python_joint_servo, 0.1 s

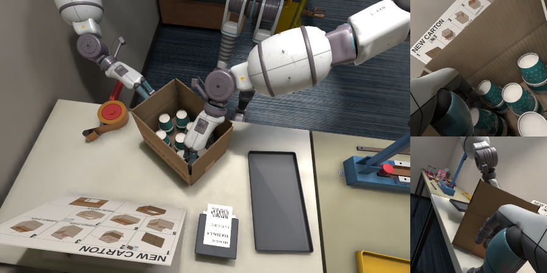R joints 93 65 -117 96 -5 31 76, 602 -250 77, 3 45 -89, 43 80 42, 49, tips 22 23 153, 30 92 155, 6 94 154. L joints 104 25 -119 96 41 -54 79, 756 15 96, 6 15 -99, -97 26 -2, 42, tips 21 -26 153, 30 -89 155, 6 -88 154. Torso joints 535. Base. Camera 1032 104 784, -44 -12 -89, -33 95 3
right.servo_j([1.629, 1.130, -2.041, 1.681, -0.083, 0.540, 1.332])
right.gripper.move(0.049)
right.move_thumb(0.022, 0.023, 0.153)
right.move_index(0.030, 0.092, 0.155)
right.move_middle(0.006, 0.094, 0.154)
left.servo_j([1.823, 0.439, -2.080, 1.669, 0.712, -0.947, 1.381])
left.gripper.move(0.042)
left.move_thumb(0.021, -0.026, 0.153)
left.move_index(0.030, -0.089, 0.155)
left.move_middle(0.006, -0.088, 0.154)
torso.move(0.535)
base.move(0.000, 0.000, 0.000)

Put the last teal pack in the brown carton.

right.servo_j([1.633, 1.133, -2.041, 1.685, -0.085, 0.539, 1.333])
right.gripper.move(0.050)
right.move_index(0.030, 0.093, 0.154)
left.servo_j([1.887, 0.452, -2.072, 1.712, 0.772, -0.970, 1.358])
left.gripper.move(0.049)
left.move_thumb(0.021, -0.023, 0.153)
left.move_index(0.030, -0.092, 0.155)
left.move_middle(0.006, -0.092, 0.154)
